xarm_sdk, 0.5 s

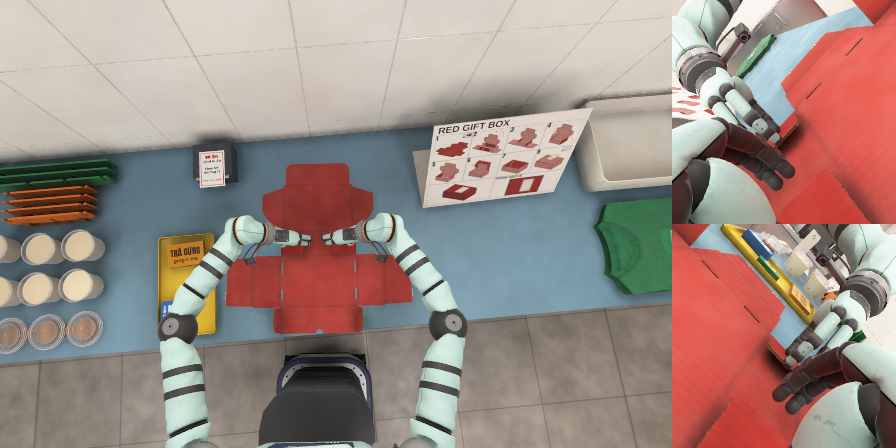R 627 -62 830, 0 25 -97, 0 97 25, 43, tips 13 12 104, 18 67 106, 3 68 105. L 625 52 830, 0 -25 -97, 0 97 -25, 42, tips 13 -13 104, 18 -67 105, 3 -68 106. Base. Camera 429 -63 1990, 21 0 -98, -2 -100 0
right.set_servo_cartesian([626.7, -61.6, 829.8, 165.3, 0.2, 179.9])
right.set_gripper_position(451)
right.move_thumb(12.7, 12.3, 104.5)
right.move_index(18.1, 67.4, 105.6)
right.move_middle(3.4, 67.9, 105.3)
left.set_servo_cartesian([625.1, 51.5, 829.5, -165.5, -0.1, -179.9])
left.set_gripper_position(447)
left.move_thumb(13.0, -12.7, 104.4)
left.move_index(17.5, -67.4, 105.4)
left.move_middle(3.4, -68.0, 105.7)
base.move(0.0, 0.0, 0.0)

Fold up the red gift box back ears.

right.set_servo_cartesian([623.8, -85.1, 881.1, 168.3, 0.0, 179.9])
right.set_gripper_position(327)
right.move_thumb(12.7, 19.9, 104.5)
right.move_index(18.1, 58.4, 105.6)
right.move_middle(3.4, 59.9, 105.3)
left.set_servo_cartesian([622.6, 74.8, 880.8, -168.5, 0.2, -180.0])
left.set_gripper_position(320)
left.move_thumb(13.1, -20.8, 104.4)
left.move_index(17.5, -59.4, 105.4)
left.move_middle(3.4, -59.0, 105.7)
base.move(-0.1, 0.0, 0.0)
